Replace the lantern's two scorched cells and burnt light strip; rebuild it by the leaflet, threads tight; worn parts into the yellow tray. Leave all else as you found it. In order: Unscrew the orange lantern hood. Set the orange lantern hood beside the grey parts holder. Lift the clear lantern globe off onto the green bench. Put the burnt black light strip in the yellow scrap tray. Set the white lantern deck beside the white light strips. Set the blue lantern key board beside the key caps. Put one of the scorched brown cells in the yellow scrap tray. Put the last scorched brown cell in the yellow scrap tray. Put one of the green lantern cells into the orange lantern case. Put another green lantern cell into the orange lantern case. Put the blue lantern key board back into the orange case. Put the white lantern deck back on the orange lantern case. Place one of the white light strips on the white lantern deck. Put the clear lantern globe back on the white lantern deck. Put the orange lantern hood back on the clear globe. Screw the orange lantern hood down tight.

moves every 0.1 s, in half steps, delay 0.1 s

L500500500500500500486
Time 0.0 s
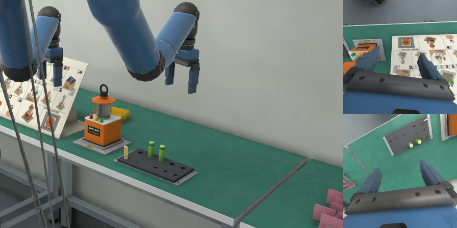C520 R517622638500600500433500574094e490584566 L403641692500600500433500574094e397606616

R484504496500494500500 L506504483
R461508489500484500500 L513508455
R436514480500474500500 L521516428500502500500
R414518476500466500500 L525520408500504500500
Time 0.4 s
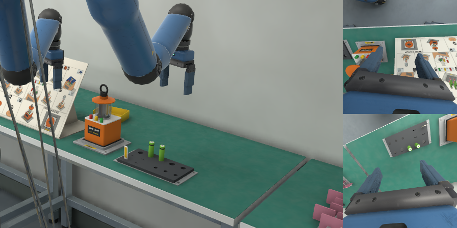C520 R512624637500600500427500568094e488586565 L405643686500600500433500574080e397607612

R405522472502462500500 L528522399
R405522472504460498500 L531522397500502500500
R404524474502462498500 L527522409
R404524476500462500500 L521518428498502500500
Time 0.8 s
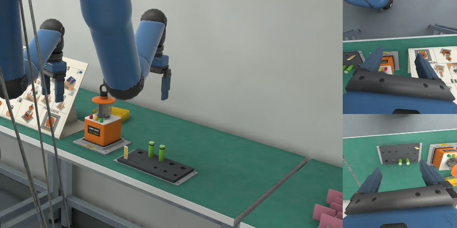C520 R491628631501600502410500544094e478594557 L411648664499600501434499576080e396611591

R404524476500460502500 L513512455
R404524474498462502500 L506504483
R416522478496466500500 L500500498500502498500
R434516482498472500500 L500500500
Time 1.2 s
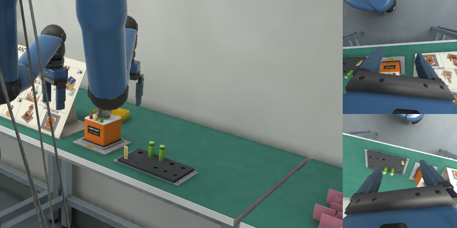C520 R470634626500600501401500517094e469600550 L413650656500600500435500576080e394612581

R459510489498484502500 L500500500500500500500
R484504496
hold
hold
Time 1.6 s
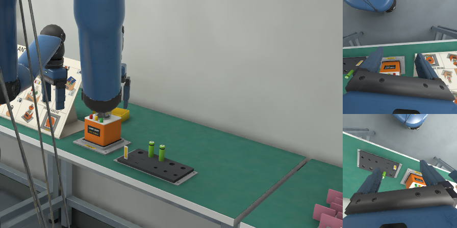C520 R463636624500600500400500506094e466601548 L413650656500600500435500576080e394611581

hold
B502501501
B506503505
R500498500500498500500 B512506509
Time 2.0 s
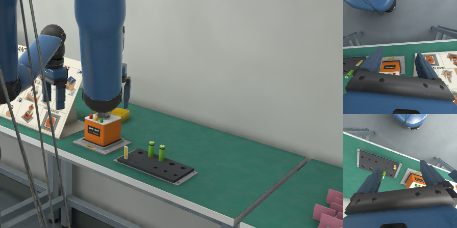C520 R463636625500600500400500506094e466601548 L413650656500600500435500576080e394612581

B518509514
B524512518
B528514521
B531515523
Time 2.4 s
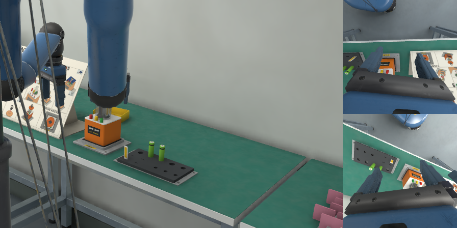C520 R462635635500600500400500501094e468601558 L411649665500600500432500573080e395612588

B534517526
B535518528
B536518528
B535518527
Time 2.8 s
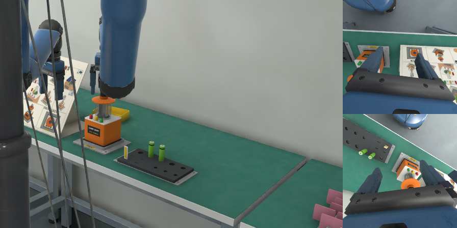C520 R459635655500600500400500493094e472601577 L406650680500600500426500567080e396612602

B535518527
B532516525
B529514522
B525512519
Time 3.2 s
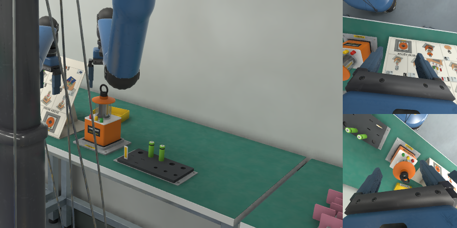C520 R455636674500600500401500485094e474601598 L400650695500600500421500561080e397612616

B520510516
B514507512
B509504507
hold
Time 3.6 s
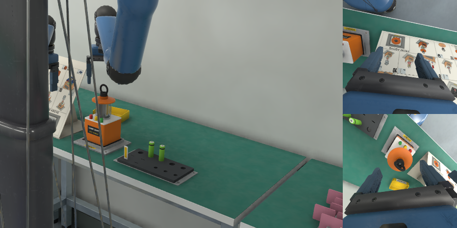C520 R452636684500600500402500480094e474601610 L396650702500600500418500558080e396612624

hold
R500502496
R502520498
R504540500500502500500
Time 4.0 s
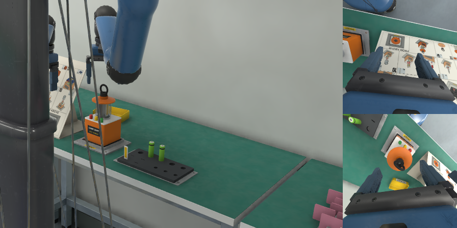C520 R452636684500600500402500480094e474601611 L396650702500600500418500558080e396612625

R504556502
R504560502500502500500
R502554500
R500544498
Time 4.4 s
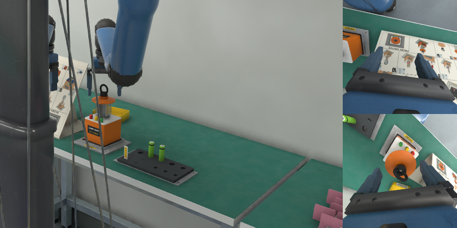C520 R453648684500600499402500482094e475602609 L396650703500600500418500558080e396612625

R500524498
hold
hold
R500500500500500500479
hold
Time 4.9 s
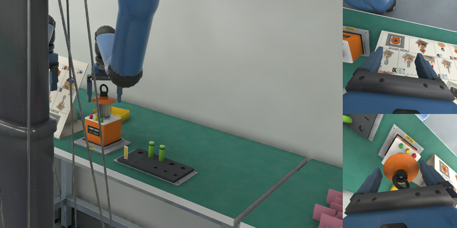C520 R453653684500600500402500482094e475602608 L396650702500600500418500558080e396612625

hold
hold
hold
hold
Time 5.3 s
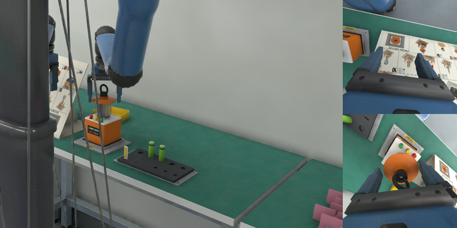C520 R453653684500600500402500482085e475602608 L396650702500600500418500558080e396612625

hold
hold
hold
R502500500502500500504
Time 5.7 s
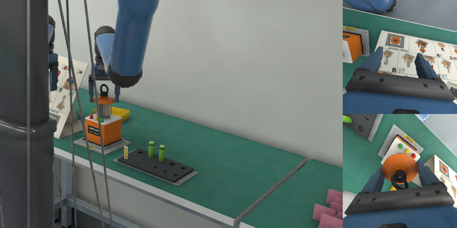C520 R452653684500600500402500482081e475602608 L396650702500600500418500558080e396612625

hold
hold
R502500500500500500500
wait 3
R502500500500458500500
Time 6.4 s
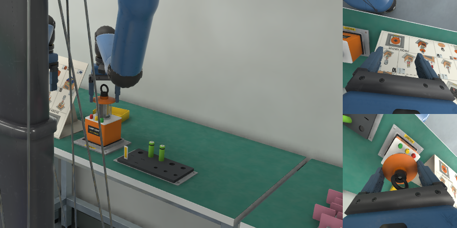C520 R452653684500600500402500482081e475602608 L396650702500600500418500558080e396612625

R502500500500416500500
R500498500500402500500
R500498500500400500500
R500498500500400500500
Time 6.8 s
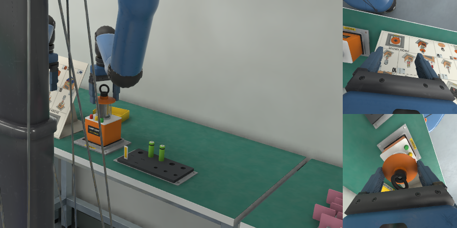C520 R453653684500600500422500437081e475602608 L396650702500600500418500558080e396612625

R500498498500400502500
R500498498500400502500
R498498498500400500500
R498500496498400500500
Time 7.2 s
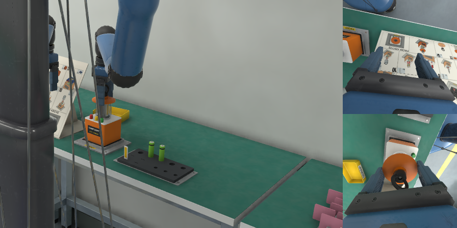C520 R453653684500600500478500402081e475603608 L396650702500600500418500558080e396612625

R500500496498400500500
R500500496498400500500
R501500494498400500500
R501500494498400500500
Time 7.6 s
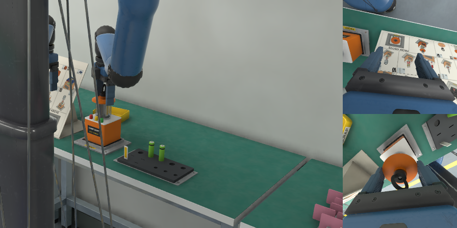C520 R453653685500600501559501419081e475602608 L396650703500600500418500558080e396611625

R501500494496400500500
R501500494496400500500
R503500494496406498514
R503500494498442498500
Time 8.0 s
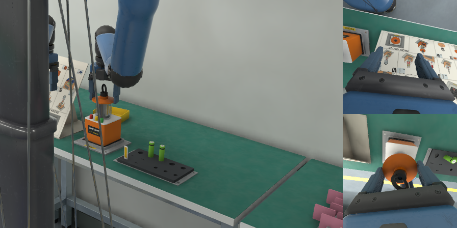C520 R452653685500600501598501482081e475602608 L396650702500600500418500558080e396612625

hold
hold
hold
R500500500498500500500
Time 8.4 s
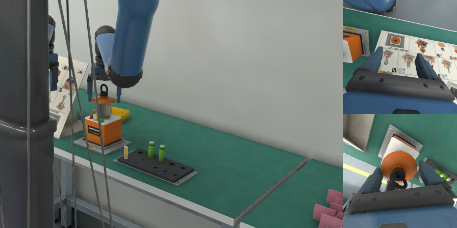C520 R453653684500600501600500508094e475603608 L396650702500600500418500558080e396612625

R500500500498508500500
R500500500500546500500
R500500500500588500500
R500500500500606500500
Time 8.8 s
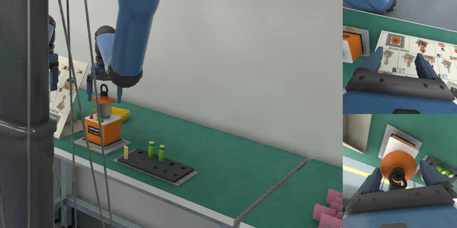C520 R453653684500600500600500501094e475602608 L396650702500600500418500558080e396612625

R500498500500610500500
R500498500500610500500
R500500500500610500500
R500500500500610500500
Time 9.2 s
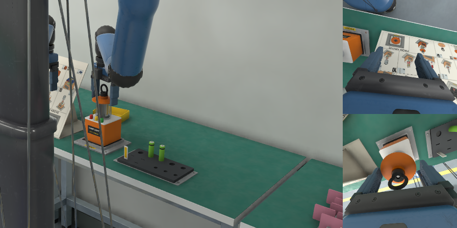C520 R453653684500600500563500422094e475602608 L396650702500600500418500558080e396612625

R500500500500610500500
R500500500500610500500
R500500498500610500500
R500498498500610500500
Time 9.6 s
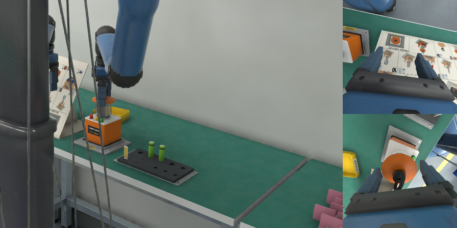C520 R453653684500600500484500401094e475603608 L396650702500600500418500558080e396612625

R500498500500610500500
R500500500500610500500
R498500500500610500500
R498500500500610500500
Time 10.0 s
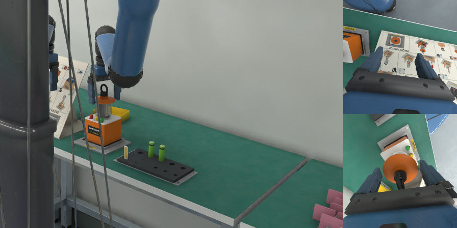C520 R453653684500600500416500446094e475603608 L396650702500600500418500558080e396612625

R500500500500610500500
R500500500500610500500
R500498500500610500500
R500498500500610500500
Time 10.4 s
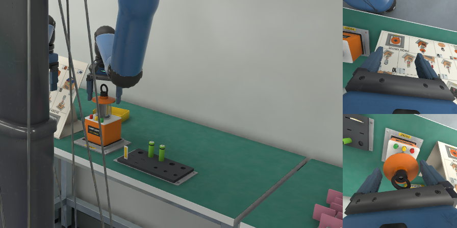C520 R453653684500600500401500516094e475603608 L396650702500600500418500558080e396612625

R500500500500610500500
R500500500500612500500
R500500500502610500500
R500500498502610500500
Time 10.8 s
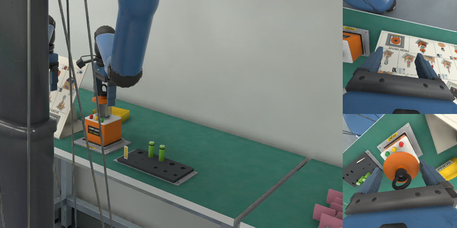C520 R453653684501600500446500584094e475602608 L396650702500600500418500558080e396612625

R500500498500610500500
R500498500500610500500
R500498500500610500500
R500500500500610500500
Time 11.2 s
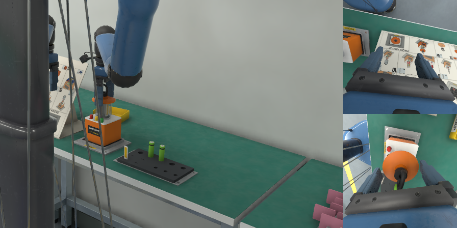C520 R453653684501600500536500593094e475602608 L396650702500600500418500558080e396612625

R500500500500604500500
R500500500500564500500
R500500500500522500500
hold
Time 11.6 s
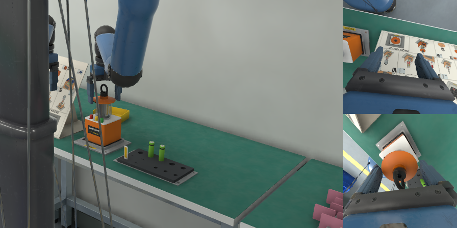C520 R453653684500600499587500549094e475602608 L396650702500600500418500558080e396612625

R500498500502500500479
hold
hold
hold
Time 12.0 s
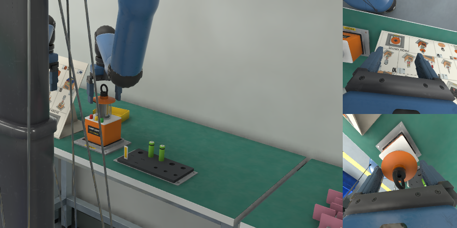C520 R453653684500600500588500547094e475602608 L396650702500600500418500558080e396612625

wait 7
R502500500
hold
hold
R502500500500452500500
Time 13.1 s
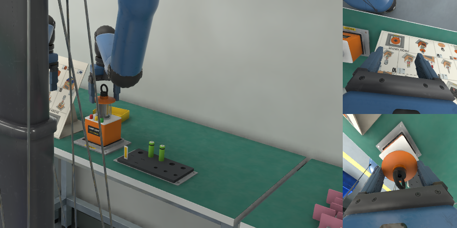C520 R453653684500600500588500548082e475602608 L396650702500600500418500558080e396612625

R502500502500406500500
R500500500498392500500
R500500500500392500500
R500500500500390500500
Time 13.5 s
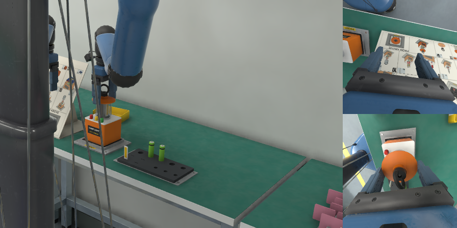C520 R453653684500600500541500591082e475602608 L396650702500600500418500558080e396612625

R500500498500388500500
R498500498500388500500
R500500498498390500500
R500500496498390500500
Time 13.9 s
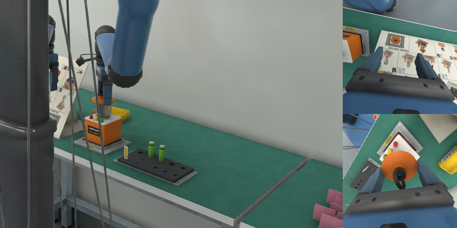C520 R453652685500600501459499591082e475602608 L396650702500600500418500558080e396612625

R500500496498390500500
R500500496498390500500
R501500494498390498500
R503500494498390498500
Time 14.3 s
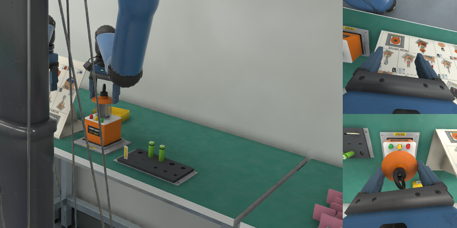C520 R452652685499600501405499531082e475602608 L396650702500600500418500558080e396612625

R503502494498390498500
R502502496498390498500
R502502496498390498500
R502502496500388498500
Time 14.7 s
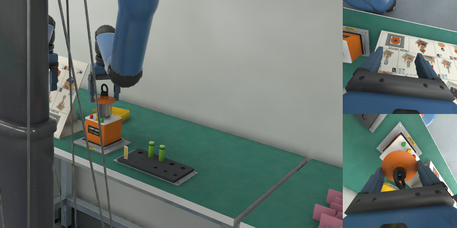C520 R452652685499600501409499459082e475602608 L396650702500600500418500558080e396611625

R504502497500390498500
R504502497500390498500
R504502498500390498500
R502502498500390498500
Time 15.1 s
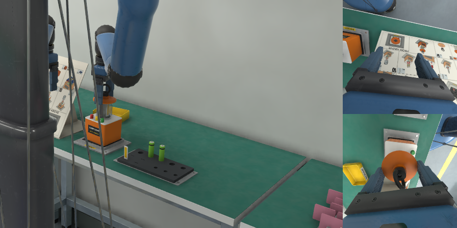C520 R452652684499600500469500405082e475602608 L396650702500600500418500558080e396611625

R504502500498390500500
R504502500498390500500
R504502498500390500500
R504502498500390500500
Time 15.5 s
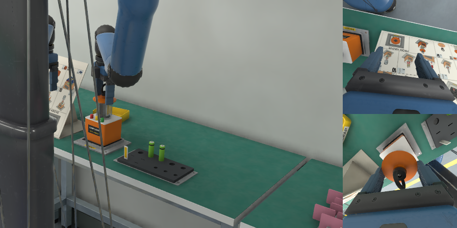C520 R452652684499600500550500413082e475602608 L396650702500600500418500558080e396611625

R504502500500390498500
R504502500500390498500
R504500500500398500512
R504500500500436500500
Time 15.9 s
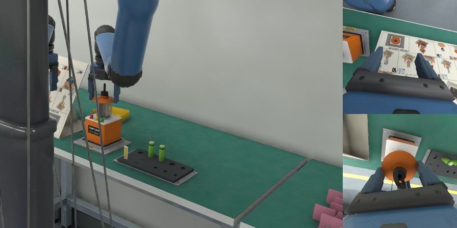C520 R452652684500600500599500489082e475602608 L396650702500600500418500558080e396612625

R502500500500476500500
hold
R500500500500508500500
R500500500500548500500
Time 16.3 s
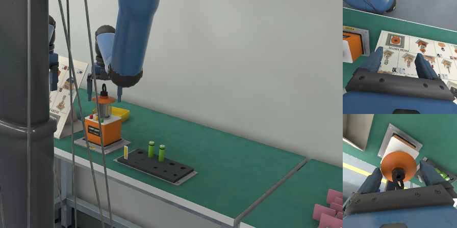C520 R453652684500600499600500508094e475602608 L396650702500600500418500558080e396612625

R500498500500590500500
R500498500500608500500
R500500500500608498500
R500500500500610498500
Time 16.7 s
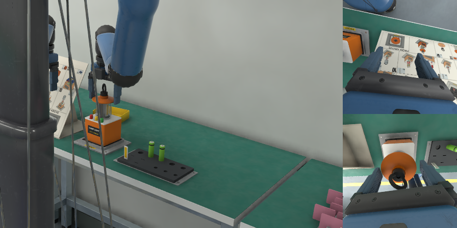C520 R453652684500600500584500445094e475602608 L396650702500600500418500558080e396612625

R500500500500610500500
R500500500500610500500
R500500500500610500500
R500498500500610500500
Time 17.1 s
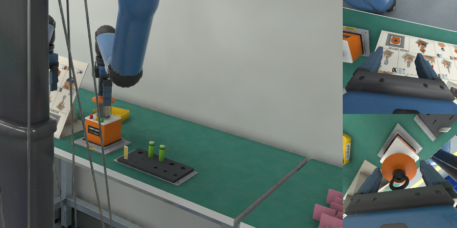C520 R453652684500600500515500401094e475602608 L396650702500600500418500558080e396612625

R500498500500610500500
R500500500500610500500
R500500500500610500500
R500500498500612500500
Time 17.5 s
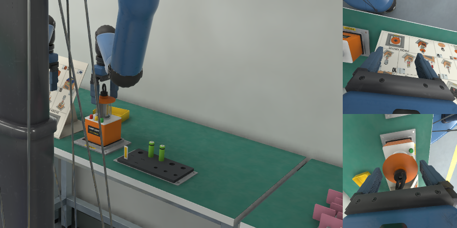C520 R453652684500600500437500422094e475602608 L396650702500600500418500558080e396612625

R500500498500610500500
R500500500500610500500
R500500500500610500500
R500498500500610500500
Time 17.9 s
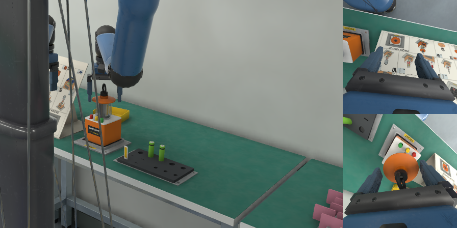C520 R453652684500600500401500485094e475602608 L396650702500600500418500558080e396612625

R500498500500610500500
R500500500500610500500
R500500500500610500500
R500500500500610500500
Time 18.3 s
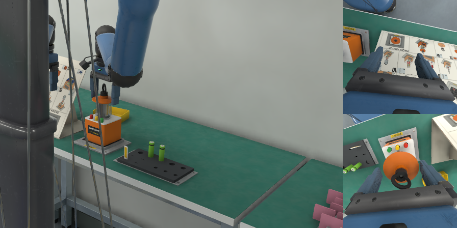C520 R453652684500600500429500571094e475602608 L396650702500600500418500558080e396612625

R500500500500610500500
R500500500500610500500
R500498500500610500500
R500498498500610500500
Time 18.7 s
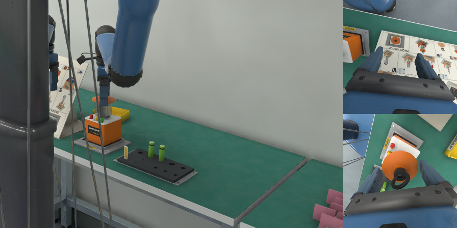C520 R453652684500600500505500600094e475602608 L396650702500600500418500558080e396612625

R500500498500610500500
R500500500500610500500
R500500500500602500500
R500500500500564500500
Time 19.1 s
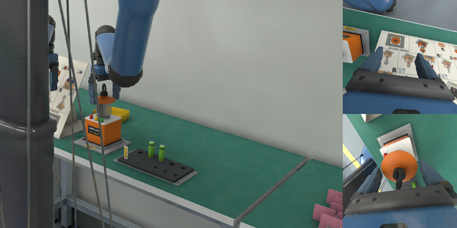C520 R453652684500600500577500563094e475602608 L396650702500600500418500558080e396612625

R500500500500522498500
hold
R498498500500500500479
hold
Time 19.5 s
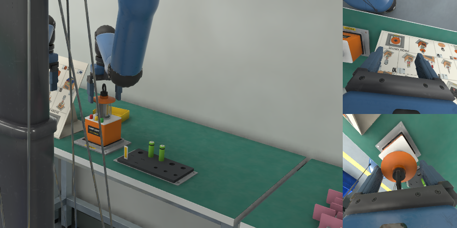C520 R453652684501600500588500548094e475602608 L396650702500600500418500558080e396612625

hold
hold
hold
R502500500
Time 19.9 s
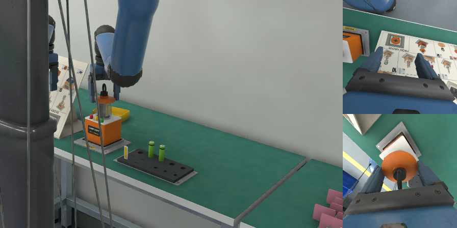C520 R452652684500600500588500548082e475602608 L396650702500600500418500558080e396612625

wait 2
R502500500500454500500
R502500500500406500500
R502500500500390500500
R500500498500390500500
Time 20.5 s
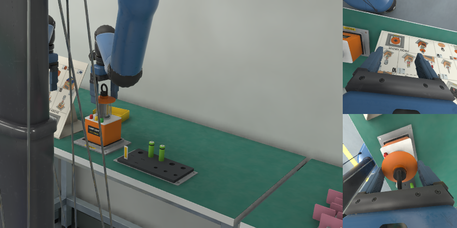C520 R453652684500600500566500575082e475602608 L396650702500600500418500558080e396612625

R500500498500390500500
R500500498500390500500
R500500498500390500500
R500500498498390500500
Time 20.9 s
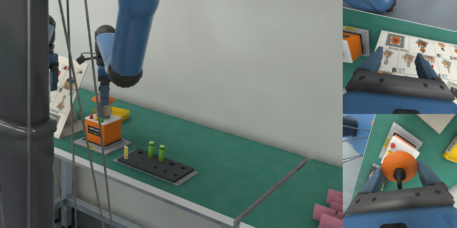C520 R453652685500600501479499598082e475602608 L396650703500600500418500558080e396612625

R500500496498390500500
R500500496498390500500
R500500496498390500500
R500500496498388500500
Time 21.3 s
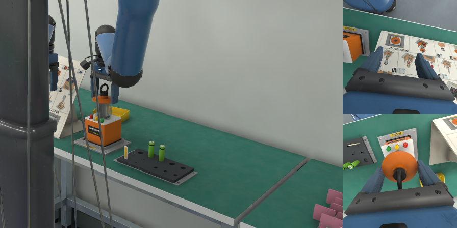C520 R452652685500600501413499550082e475602608 L396650702500600500418500558080e396612625

R501500494498390498500
R503500494498390498500
R503502494498390498500
R502502496500390498500
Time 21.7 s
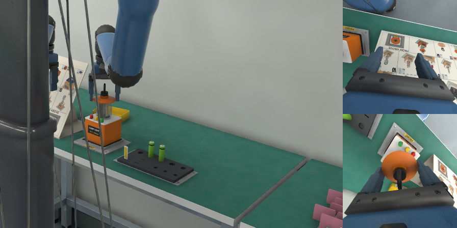C520 R452652685499600501402499479082e475602608 L396650702500600500418500558080e396612625

R502502496500390498500
R502502496500390498500
R502502496500390498500
R502502498498390498500
